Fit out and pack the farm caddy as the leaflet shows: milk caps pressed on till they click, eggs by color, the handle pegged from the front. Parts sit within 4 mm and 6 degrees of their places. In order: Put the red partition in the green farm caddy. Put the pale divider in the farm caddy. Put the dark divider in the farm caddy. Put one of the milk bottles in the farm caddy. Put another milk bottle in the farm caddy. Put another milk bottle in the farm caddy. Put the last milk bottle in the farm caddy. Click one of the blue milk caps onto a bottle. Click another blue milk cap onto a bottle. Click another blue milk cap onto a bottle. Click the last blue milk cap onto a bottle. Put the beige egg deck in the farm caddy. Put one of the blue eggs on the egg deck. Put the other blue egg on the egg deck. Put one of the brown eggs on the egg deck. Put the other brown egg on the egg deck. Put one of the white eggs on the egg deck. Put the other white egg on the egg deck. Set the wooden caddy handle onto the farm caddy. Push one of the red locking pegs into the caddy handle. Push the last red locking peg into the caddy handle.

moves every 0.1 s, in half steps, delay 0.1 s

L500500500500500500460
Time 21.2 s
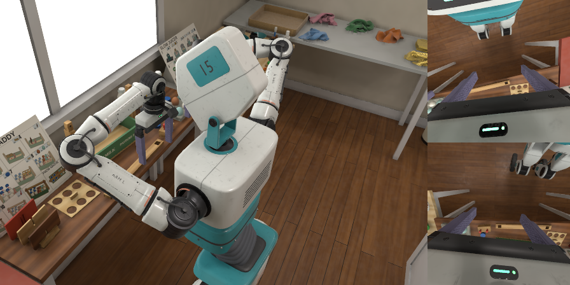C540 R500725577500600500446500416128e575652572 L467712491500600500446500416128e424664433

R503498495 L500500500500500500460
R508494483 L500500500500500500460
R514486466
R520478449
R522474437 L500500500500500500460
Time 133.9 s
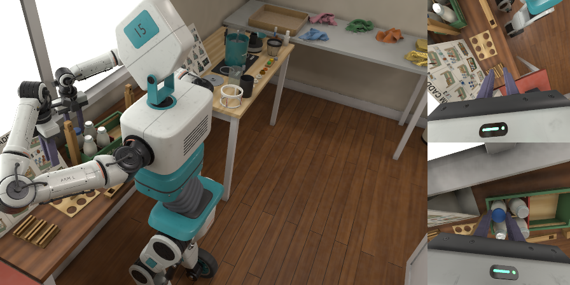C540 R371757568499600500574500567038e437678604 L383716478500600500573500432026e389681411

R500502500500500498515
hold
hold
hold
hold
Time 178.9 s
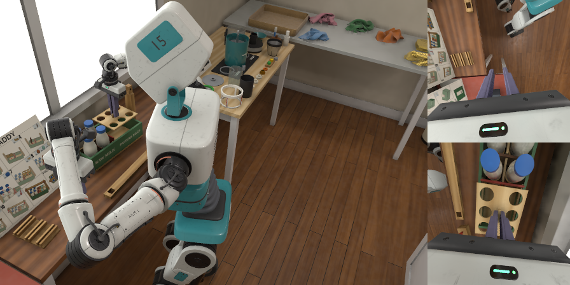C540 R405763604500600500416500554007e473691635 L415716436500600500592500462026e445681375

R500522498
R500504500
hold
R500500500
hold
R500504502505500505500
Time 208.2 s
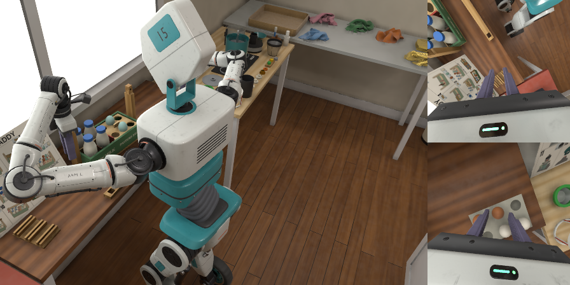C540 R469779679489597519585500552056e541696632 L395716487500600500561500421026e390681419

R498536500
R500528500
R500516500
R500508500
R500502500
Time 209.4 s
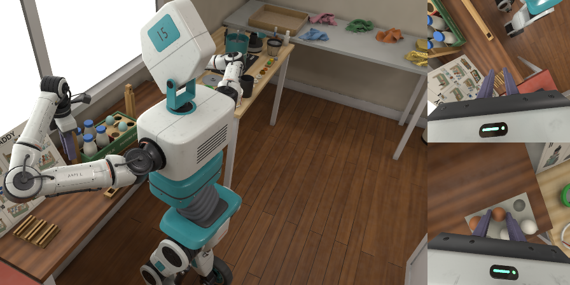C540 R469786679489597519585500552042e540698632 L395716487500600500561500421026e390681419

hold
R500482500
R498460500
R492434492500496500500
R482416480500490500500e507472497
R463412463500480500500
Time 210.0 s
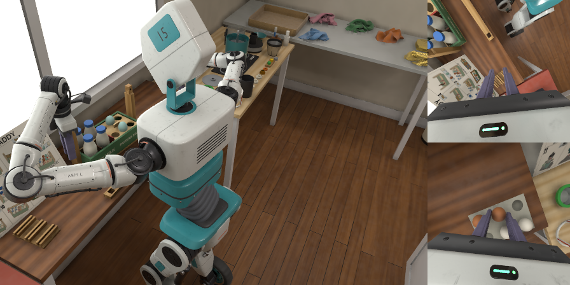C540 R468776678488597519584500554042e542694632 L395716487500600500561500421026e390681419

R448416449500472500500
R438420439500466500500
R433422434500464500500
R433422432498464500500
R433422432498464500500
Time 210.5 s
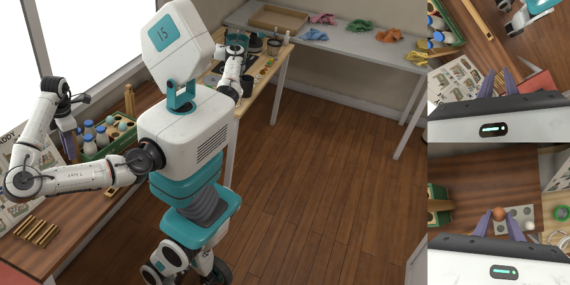C540 R452753662483597515565499576042e535687632 L395716487500600500561500421026e390681419

R433424434500464500500e449460497
R433424434500464500500
R433422434500464500500
R433424432500464500500
R431428431500462500500
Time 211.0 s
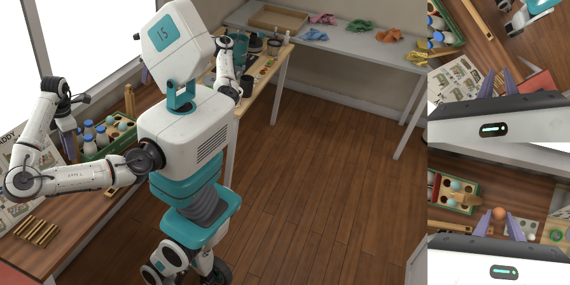C540 R435733645479597509538499593042e523679631 L395716487500600500561500421026e390681419

R430440429500462500500
R426466426500462500500
R427494424500460500500
R430530427500460502500
R435560432500464502500e444518485
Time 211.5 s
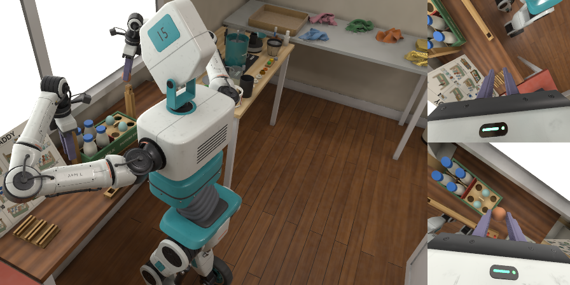C540 R413722623478597500497499600042e500674625 L395716487500600500561500421026e390681419

R440580439500468502500
R443588442500470502500
R445594445500470500500
R448594447500470500500
R455592453500474502500
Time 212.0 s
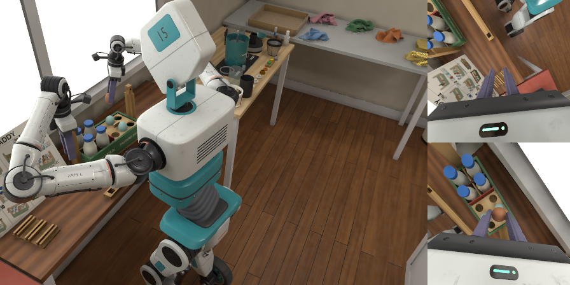C540 R399742608479598494469499595042e487682621 L395716487500600500561500421026e390681419

R465584464500480502500
R478566479500488502500
R490544490
R497520497
R500506500502500500500
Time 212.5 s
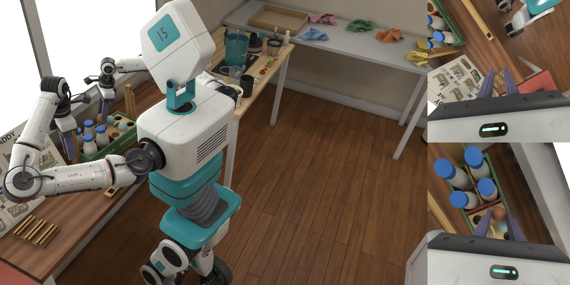C540 R390763599480597490454500589042e478692616 L395716487500600500561500421026e390681419

hold
hold
R500506502
R498516500498500500500
R498526500
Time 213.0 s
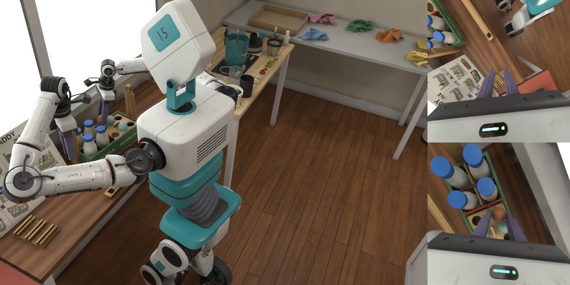C540 R390764599480597491454499589042e478693616 L395716487500600500561500421026e390681419

R498530500
R500526500
R500516500
R500510500
R500506500
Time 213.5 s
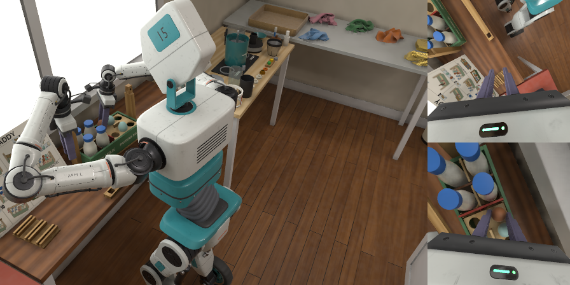C540 R390771599480597490454500589042e477697616 L395716487500600500561500421026e390681419

R500504500
R500502500
hold
hold
R500500500500500500514
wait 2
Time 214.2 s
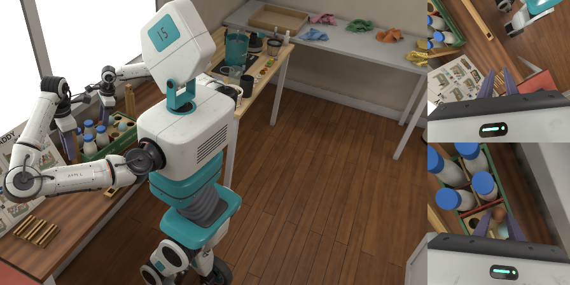C540 R390771599480597490454500589042e478697616 L395716487500600500561500421026e390681419

hold
hold
hold
R500490500
R500470500
R503444505500502500500
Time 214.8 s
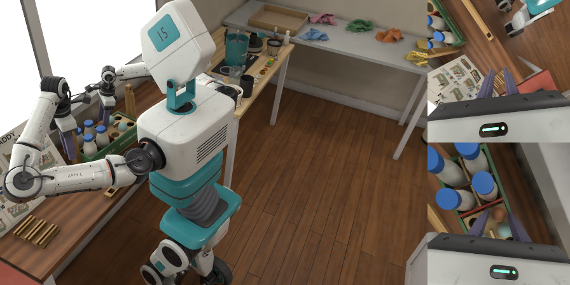C540 R390770599480597490454500589056e478695616 L395716487500600500561500421026e390681419

R511420513500504500500
R527406526500510498500e526448514
R544404543501518496500e537444518
R556408553501522494500e547450521
R563412559502524492500e549452517
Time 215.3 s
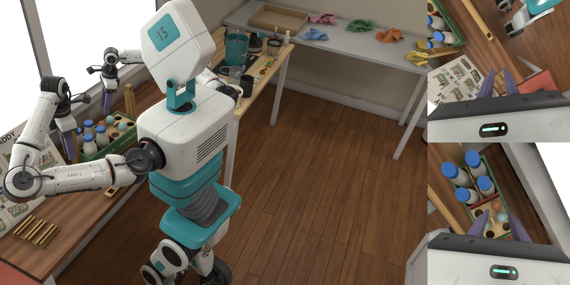C540 R397746606480598493464500593056e487682621 L395717487500600500561500421026e390681419

R566416562502526492500
R570422565502528492500
R573438569500528492500
R580462575500530492500
R583494578500532492500
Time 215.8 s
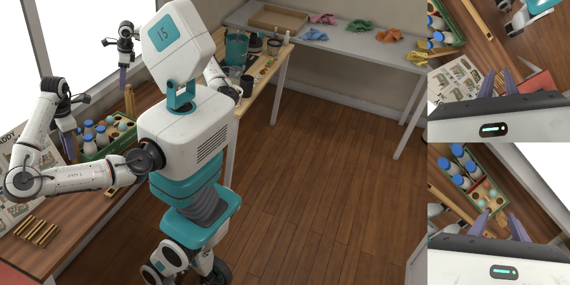C540 R414727622485599498486500599056e499674624 L395716487500600500561500421026e390681419

R582526576500532490500
R577552570500530490500
R570574565500528492500
R564586561499526494500
R563590557499526494500e546532512
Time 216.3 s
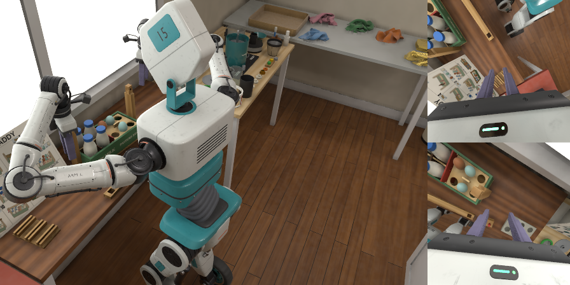C540 R436736642492600501516500599056e515679630 L395716487500600500561500421026e390681419

R563592557499526494500e541530509
R563592557499524494500e535536508
R562590555499522496500e529534507
R555586549499522496500
R543572538499518496500
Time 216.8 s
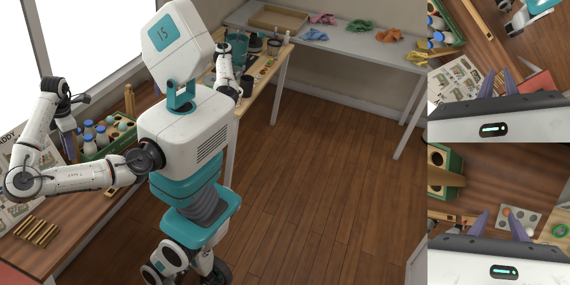C540 R455764660498600500541500591056e527691633 L395717487500600500561500421026e390681419

R525552524498510498500
R511530513500504500500
R505512505
hold
hold
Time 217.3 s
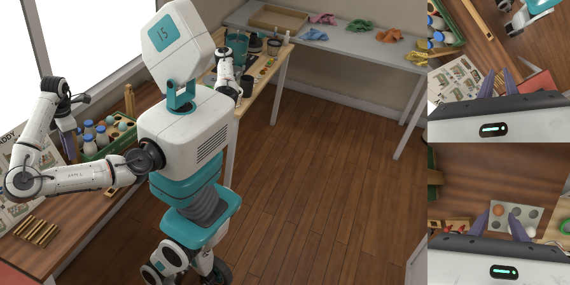C540 R460774665500600500547501588056e528694633 L395716487500600500561500421026e390681419

R500512498
R500524498
R502532498
R502536498500502500500
R500540498
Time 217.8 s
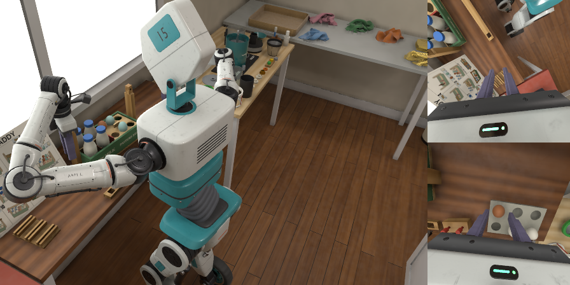C540 R461779664500600500547500588056e527696633 L395716487500600500561500421026e390681419

R500538500
R500528500
R500516500
R500508500
hold
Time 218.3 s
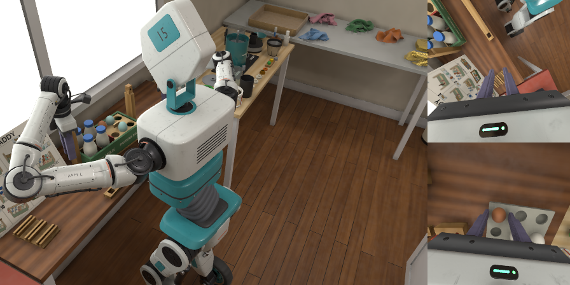C540 R461787664500600500548500588056e526699633 L395716487500600500561500421026e390681419

hold
hold
R500498500500500500484
hold
hold
hold
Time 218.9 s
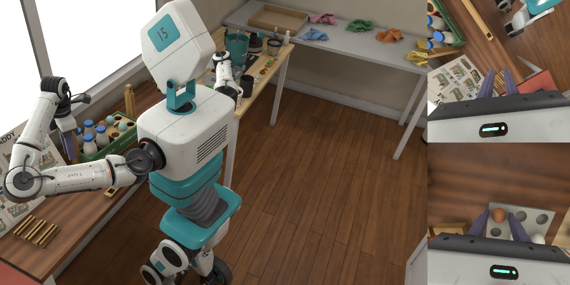C540 R461787664500600500548500588042e526698633 L395716487500600500561500421026e390681419

hold
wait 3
R500480500
R498458498
R492430488500496500500
R483410476500490500500
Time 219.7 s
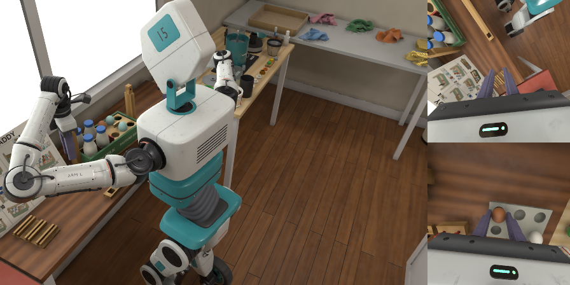C540 R461781663500600500548500588042e528695633 L395716487500600500561500421026e390681419

R468406458500484500500e490458498
R456412439500478498500
R449414427500474498500
R447416425500472500500
R446418422498472500500
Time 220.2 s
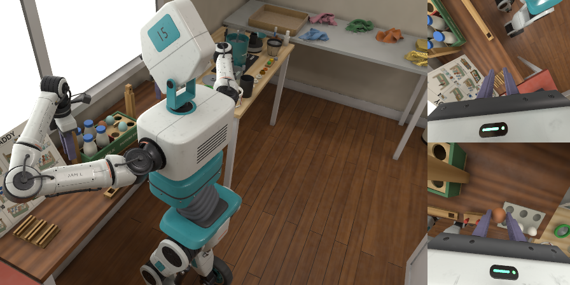C540 R450756648500600501529499596042e522685632 L395716487500600500561500421026e390681419

R446418420498472500500
R446418422498472500500
R446420422500472500500
R444426422500470500500
R444440420498470500500e437464472
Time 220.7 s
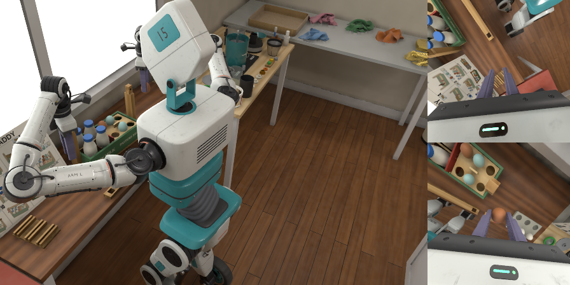C540 R435733627500600501502499600042e507675627 L395716487500600500561500421026e390681419

R444478420498472500500e439476472
R446516422500472500500
R447556425500472500500
R448580429500472500500
R450590429500474502500
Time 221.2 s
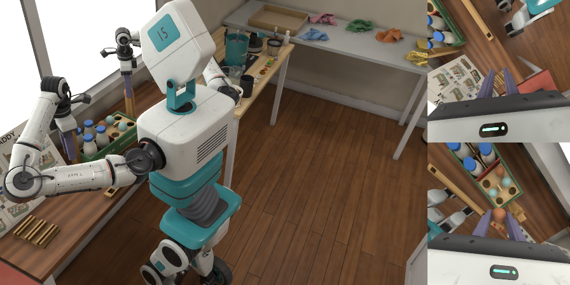C540 R419736605501600500475500597042e490676621 L395716487500600500561500421026e390681419

R450590431500476502500
R456590441500478502500
R466586451498482502500
R480568471498488500500
R490546488500494500500
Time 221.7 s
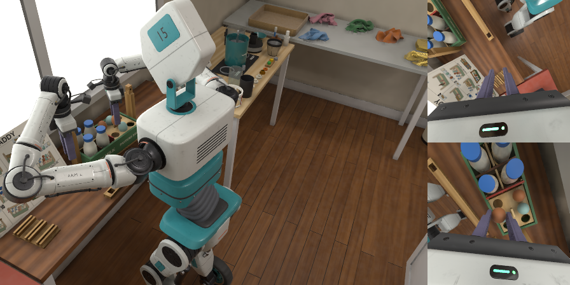C540 R408760589501600500455501589042e477687615 L395716487500600500561500421026e390681419

R497522495
R498506500
R500500500500500502500
hold
hold
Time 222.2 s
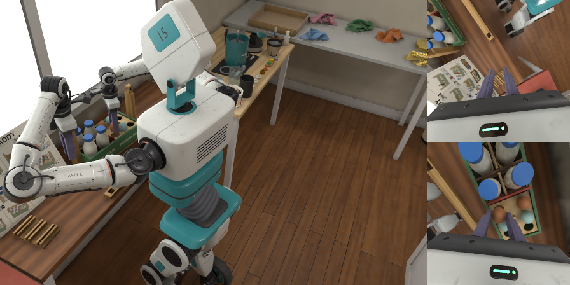C540 R407765588500600500454500589042e477689615 L395716487500600500561500421026e390681419

R498508502
R498516502
R500524502
R500526500
R500522500
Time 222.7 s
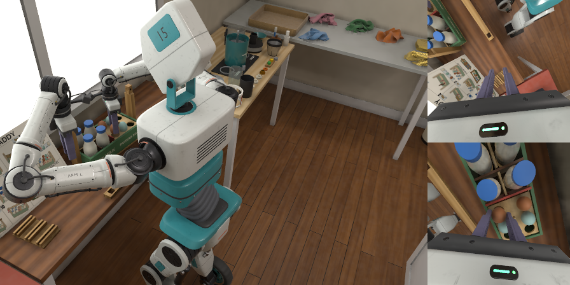C540 R407769588500600500454500589042e476691615 L395716487500600500561500421026e390681419

R500516500
R500512500
R500508500
hold
hold
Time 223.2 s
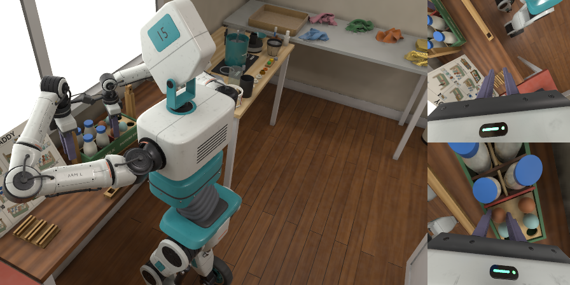C540 R407772588500600500454500589042e476692614 L395716487500600500561500421026e390681419

R500500500500500500514
hold
hold
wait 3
R500496500
R500480500
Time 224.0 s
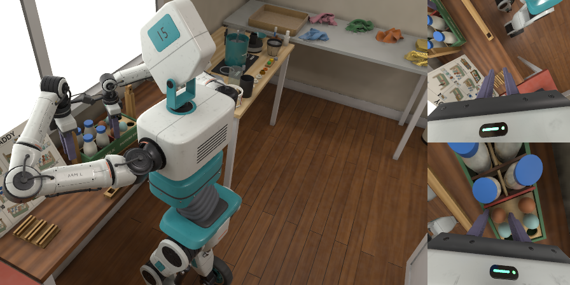C540 R407772588500600500454500589056e476693615 L395716487500600500561500421026e390681419

R502460502
R507432508500502500500e510458502
R513410517500506498500
R528402533500510498500
R541402546501514496500
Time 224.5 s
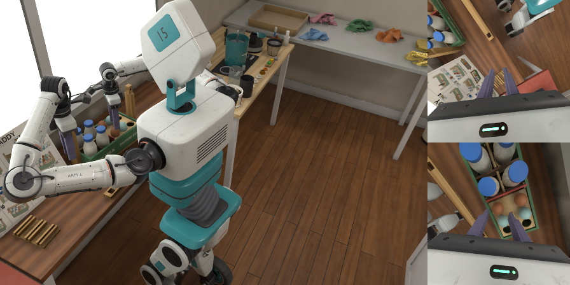C540 R408758590500600500456500590056e478684615 L395717487500600500561500421026e390681419

R551406556501516496500
R556410562503518495500
R559418566503518495500
R560432571501520494500
R565464576501522494500
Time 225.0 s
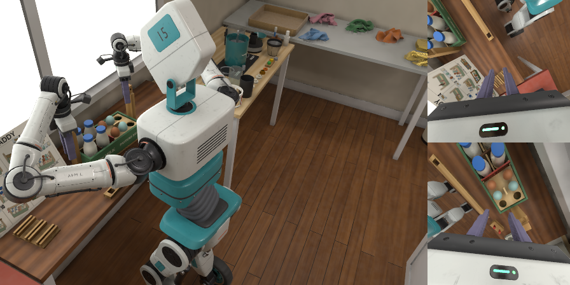C540 R424730608504600502472500596056e496672622 L395716487500600500561500421026e390681419

R568496581501522494500
R574526584502524492500e562514526
R574546584500524492500e562520524
R574554584499524494500
R573556586501524494500
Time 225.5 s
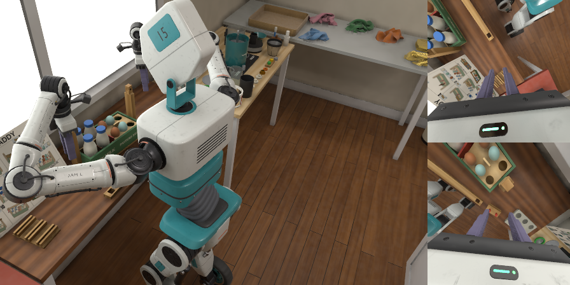C540 R442733628509600500492500600056e510675628 L395716487500600500561500421026e390681419

R573554586501524494500
R574554584501524494500
R574552584501524494500
R574554584499524494500
R574554584499524494500
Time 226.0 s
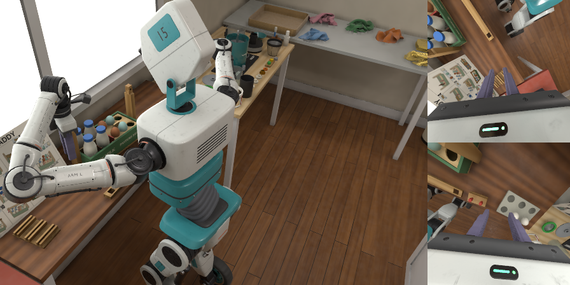C540 R464749654514599497518501598056e526686632 L395716487500600500561500421026e390681419

R574552584499524494500e518518502
R574552584499524494500e510516500
R570552581501524494500
R565554576501522494500
R557552566501518496500
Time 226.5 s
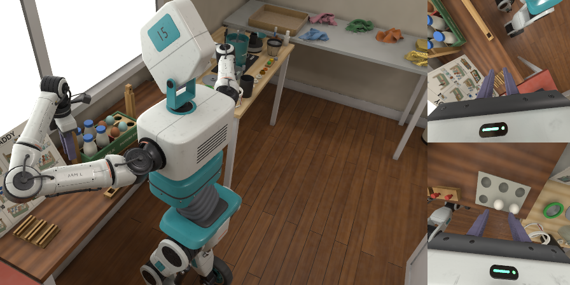C540 R485764677519598491540501592056e527692633 L395716487500600500561500421026e390681419

R539542546500512498500
R519530527500506498500
R506516511
hold
R500500500502500500500
